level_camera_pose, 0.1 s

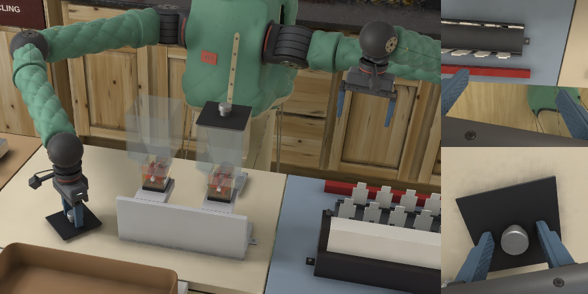R -356 986 1223, 0 100 -1, -62 0 78, 54. L 389 699 1301, 0 100 0, -93 0 36, 110. Camera 1012, 2 53 85, 100 -4 0
R411747556500600499438500578054 L597675575500600500407500536110

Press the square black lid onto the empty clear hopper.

hold
